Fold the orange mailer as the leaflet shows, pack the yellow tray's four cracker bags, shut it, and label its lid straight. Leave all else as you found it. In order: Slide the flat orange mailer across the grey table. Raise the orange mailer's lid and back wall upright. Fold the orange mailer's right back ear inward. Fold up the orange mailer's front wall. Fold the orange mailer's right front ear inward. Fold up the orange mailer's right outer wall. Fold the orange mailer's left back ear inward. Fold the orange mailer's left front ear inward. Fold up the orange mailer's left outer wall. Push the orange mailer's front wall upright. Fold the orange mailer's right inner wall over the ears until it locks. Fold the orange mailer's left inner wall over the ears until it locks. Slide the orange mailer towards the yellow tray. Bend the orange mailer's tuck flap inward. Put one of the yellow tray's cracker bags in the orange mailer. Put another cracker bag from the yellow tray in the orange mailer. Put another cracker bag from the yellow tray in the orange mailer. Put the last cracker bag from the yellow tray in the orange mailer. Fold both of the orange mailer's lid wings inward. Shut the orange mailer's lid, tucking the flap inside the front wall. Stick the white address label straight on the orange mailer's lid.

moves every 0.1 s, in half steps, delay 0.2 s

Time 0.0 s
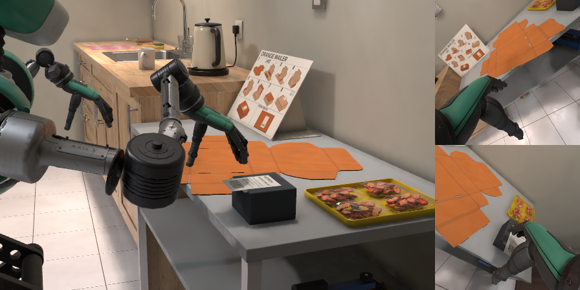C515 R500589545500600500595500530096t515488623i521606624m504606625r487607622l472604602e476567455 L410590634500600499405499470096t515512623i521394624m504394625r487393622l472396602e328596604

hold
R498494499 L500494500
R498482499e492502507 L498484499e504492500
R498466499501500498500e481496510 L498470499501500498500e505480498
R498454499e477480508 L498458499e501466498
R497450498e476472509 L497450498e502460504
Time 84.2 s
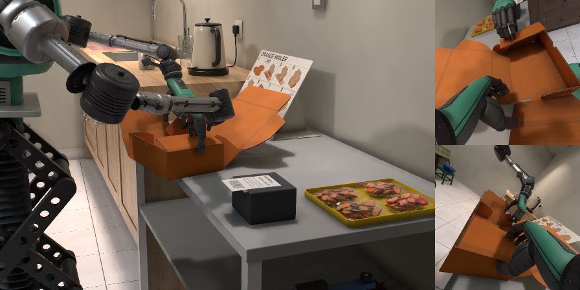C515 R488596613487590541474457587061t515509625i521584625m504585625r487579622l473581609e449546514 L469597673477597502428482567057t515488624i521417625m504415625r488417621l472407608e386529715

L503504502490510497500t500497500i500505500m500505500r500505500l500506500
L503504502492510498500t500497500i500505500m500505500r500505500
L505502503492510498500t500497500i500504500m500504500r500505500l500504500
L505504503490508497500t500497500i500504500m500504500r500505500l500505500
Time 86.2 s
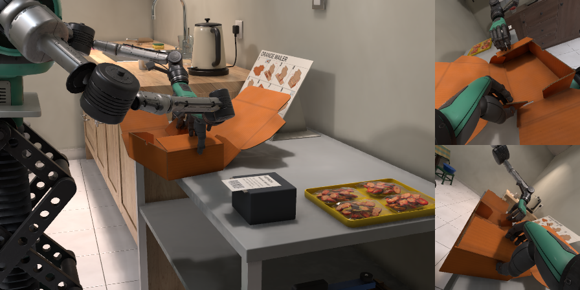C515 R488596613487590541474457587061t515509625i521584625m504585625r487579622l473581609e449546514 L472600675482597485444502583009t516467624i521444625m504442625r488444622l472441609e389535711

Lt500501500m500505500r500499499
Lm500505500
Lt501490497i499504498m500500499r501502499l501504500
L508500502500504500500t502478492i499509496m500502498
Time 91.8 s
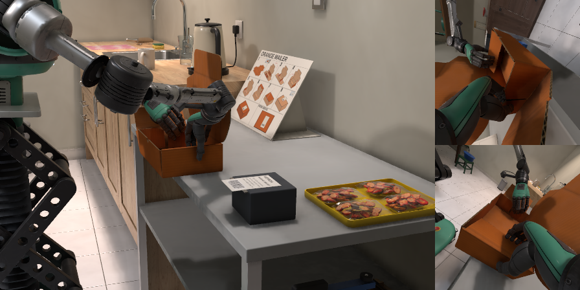C515 R487604616490598515464483592057t515511625i521582625m504584625r487582622l472584609e455543522 L469608671556581517467504594000t515461624i522449625m504448624r488447621l472450609e366534717

R504516498489498499500
R504516498491498500500t500505499i500494500m500496500r500499500l500496500
R504516498493498501500t500505499m500496500
R505516498494498499500t500505499i500495500m500496500l500496500
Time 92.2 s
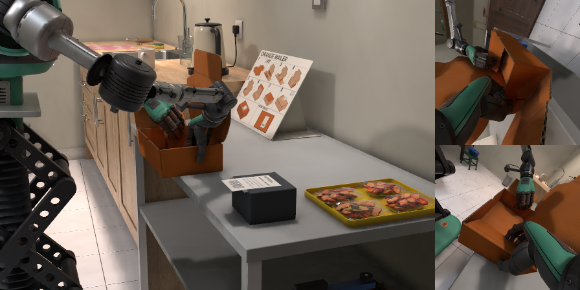C515 R488607615490599507463490592052t515516625i521581625m504583625r487579621l472581609e456543525 L469608671556581517467504594000t515461624i521449625m504448624r488447621l472450609e366534717

R506514497494498499500t500504500i500495500m500496500r500499500l500496500
R505514496494498499500t500504500i499495500
R506514494t500504500m500497500l500497500 Lt503481492i499516493m500503499
R507512492496498500500t500504500i499495500m500497500r500499500l500497500 Lt501493498i500505498m500501500r500501500
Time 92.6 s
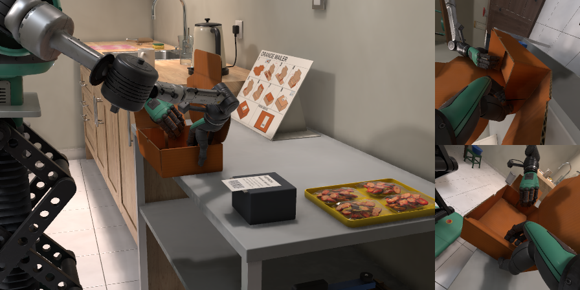C515 R489610614490599502461494592042t515521624i522576625m504578625r487578622l472576609e457543528 L469608671556581517467504594000t515461624i521449625m504448624r488447621l472450609e366534717

R508512491m500497500l500497500 Lt500501500i501500500m500499500r500499500l500499500
R508510491499498502500t500503500i500495500m500497500l500497500 Lt501501500i501499500r500499500l500498500
R506510490t500503499i500494499m500497500r500499500l500497500 L498496499t501502500i500498500m500498500r500498500l500497500
R504506493502500504500t500505499i500494499m500497500l500497500 L497466498496494511500t500502500i500498500m500498500r500497500
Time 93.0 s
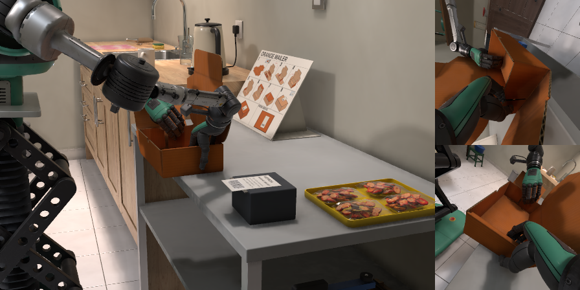C515 R490612612490600500460496592034t515525624i521573626m504574625r488578622l472572609e457543529 L469608671556581517467504594000t514462624i521448625m504446624r488446621l472450609e366534717

R504502493507500504500t500505499i500493499m500496500r500499500 L497432498491488520500t500505500i501491501m500494500r500496500l500493500
R504500493510500503500t500505499i500493499r500499500l500498500 L495424497489484524500t500510500i501486499m500491499r500490500l500483500
R501498494510500503500t500506499i500493499m500497499r500498500 L493434496490484526500t500515500i500484499m500484500r500485500l499481500
R499498497507500504500t501508498i500493499m500497499l500498500 L495448497489484528500t500517500i500483499m500481501r500482500l500481500
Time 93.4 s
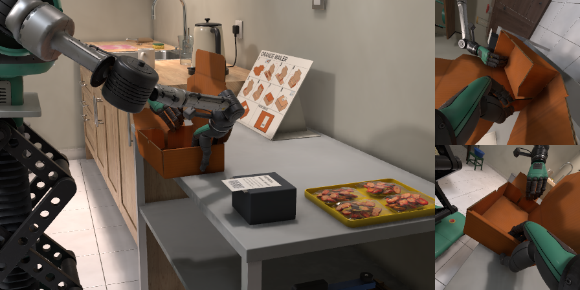C515 R491613611488599503460492591027t516529623i521570625m505571625r488577622l472569609e457544529 L468599671547587516461504592010t515466624i521441626m504442624r488442621l472444609e365532718

Rt501510498i500493499r500498500 L497460501488484525500t500517500i500484500m500484501r500482500l500483500
Rt501511497i500492498m500497499r500498500l500498500 L497466501488486525500m500489500l501488500
Rt501512497i500491498m500496500r500498500 L496466502488486525500m500494500l501492499
Rt501513496i499490497r500498500 L495466502488486525500
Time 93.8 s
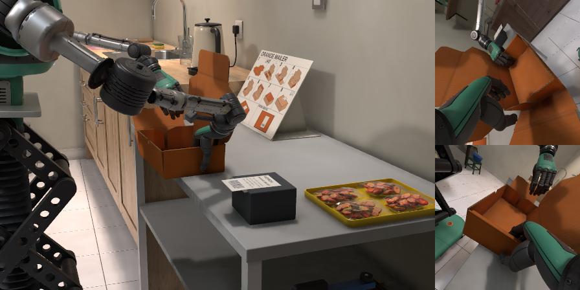C515 R491613611486599507460487591025t516530623i521569625m505570625r488575622l472567609e456545528 L466589670527595513450502586050t515486624i521420625m504421625r488420621l472419610e367528719

R500500500498500499500t501514496i499489497m500496499r500498500 L495468502488484525500
R499506502487500495500t501516495i499488497m500495498r500497500l501499500 L494466503488484525500e518486501
R497512505478500490500t502517495 L494470503491486525500
R498512503482500492500t502518494i500488497r500497499 L496482502494492515500
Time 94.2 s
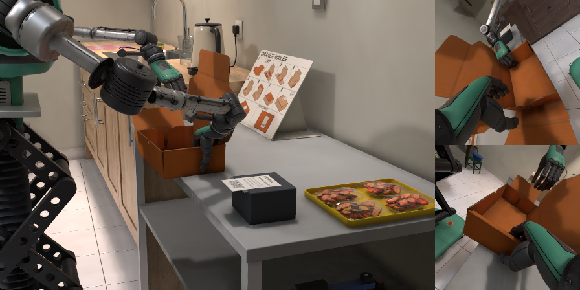C515 R491613611486599506460489591023t515530623i521568625m504568625r488572622l472566609e456545528 L464582670507600506440499580058t515490624i521417625m504417625r488417621l473414609e370527719

hold
Rt502522492r500497500
hold
Rt502524491i499488497r500498500
